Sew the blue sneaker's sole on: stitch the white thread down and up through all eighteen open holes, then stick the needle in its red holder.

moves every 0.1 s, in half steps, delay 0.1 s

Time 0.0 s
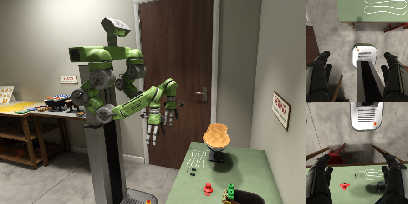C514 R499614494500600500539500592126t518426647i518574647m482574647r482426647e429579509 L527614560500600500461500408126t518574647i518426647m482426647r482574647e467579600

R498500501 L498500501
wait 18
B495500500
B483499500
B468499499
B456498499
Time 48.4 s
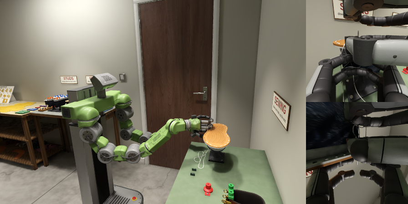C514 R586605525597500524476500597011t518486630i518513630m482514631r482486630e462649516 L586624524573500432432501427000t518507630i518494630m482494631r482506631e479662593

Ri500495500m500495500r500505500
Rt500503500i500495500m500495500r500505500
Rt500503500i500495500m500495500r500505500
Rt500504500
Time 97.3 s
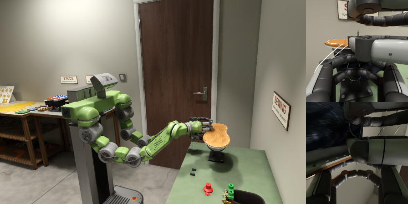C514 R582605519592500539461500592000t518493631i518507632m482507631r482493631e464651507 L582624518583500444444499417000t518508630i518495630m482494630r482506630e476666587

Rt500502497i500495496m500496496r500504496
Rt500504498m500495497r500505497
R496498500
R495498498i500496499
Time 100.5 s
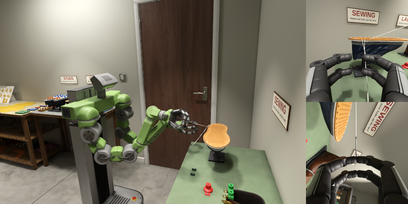C514 R536585479569500427530409529000t518493630i518505631m482506629r482494629e455652524 L567624542583500444444499417022t518519631i518481631m482481630r482519630e462674600

R422458441503514497500 L496496500501500497500
R413452430 L493494494508502494500
R405446423 L489488485517504488500
R401442418 L485480476525506482500
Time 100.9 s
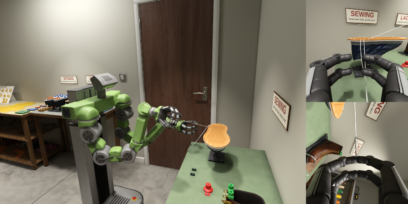C514 R517575464566500424530408527000t518493630i518505631m482506629r482494629e453649516 L566622540582500442442510419022t518519631i518481631m482481630r482519630e462674600

R400440416 L482476471531508477500
R400440416 L481474469536510473500
R401442418 L479472468537510470500
R402442420 L479472468537510470500
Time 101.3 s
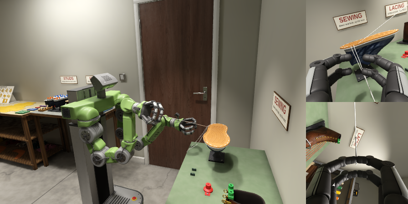C514 R499564448565500424530409527000t518493630i518505631m482506629r482494629e447640500 L562618534578500437442538428022t518519631i518481631m482481630r482519630e465672597

R401440418 L479470468537510470500
R401440418 L480472470534512469500
R401442418e442446397 L479472468534512469500
R399442419e432446399 L481472467533510467500
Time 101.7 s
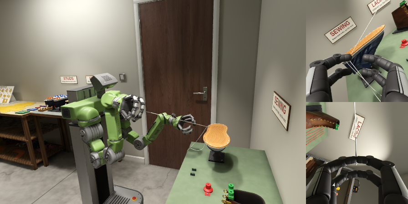C514 R478552430565500424531408526000t518493630i518505631m482506629r482494629e435628480 L558612526573500431449568447022t518519631i518481631m482481630r482519630e468669594

R401442418 L481472469533510467500e521492479
R400442421 L480472470532510468500e527496477
R400442421 L483476468530510469500
R400440421 L493476466524508471500
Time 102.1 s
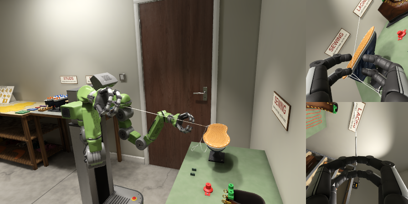C514 R457539412566500424531409526000t518493630i518505631m482506629r482494629e414615464 L554606519568500426466589469022t518519631i518481631m482481630r482519630e472667590

R402442420 L508486459518506481500
R406444424 L522490452510504489500
R414450432 L534496449
R428458443 L534498454
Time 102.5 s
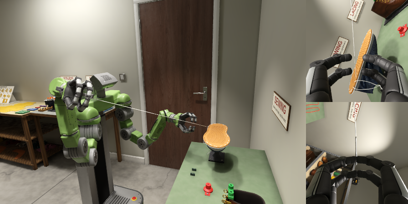C514 R437528395566501425531408526000t518493630i518505631m482506629r482494629e396602457 L559604508565500424474594478022t518519631i518481631m482481630r482519630e477663584

R442464456 L530498464
R457472469 L520498477
R468480479 L511498491
R479486488
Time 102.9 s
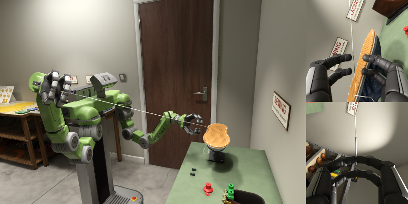C514 R428522387566500425531408526000t518493630i518505631m482506629r482494629e389595456 L563604502565500424474594478022t518519631i518481631m482481630r482519630e480660580

R486490493
R492496497 L499500503
hold
R499498503
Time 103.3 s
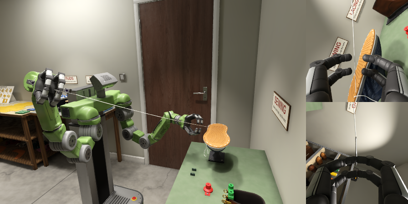C514 R426521385565500424531408526000t518493630i518505631m482506629r482494629e388594455 L564604502565500424474594478022t518519631i518481631m482481630r482519630e480660580

hold
hold
hold
hold
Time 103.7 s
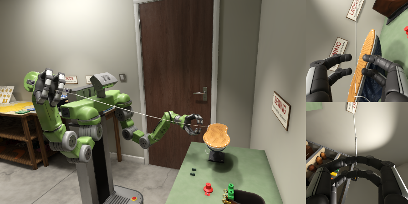C514 R426521385565500424531409526000t518493630i518505631m482506629r482494629e388594455 L564604502565500424474594478022t518519631i518481631m482481630r482519630e480660580

R499496507 L500498504
hold
hold
hold
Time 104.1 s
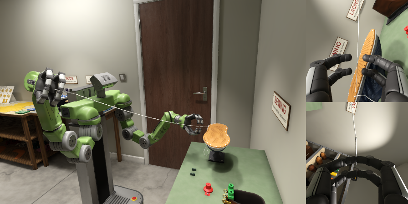C514 R426521385565500424531409526000t518493630i518505631m482506629r482494629e388594456 L564604502565500424474594478022t518519631i518481631m482481630r482519630e480660580

hold
hold
hold
hold
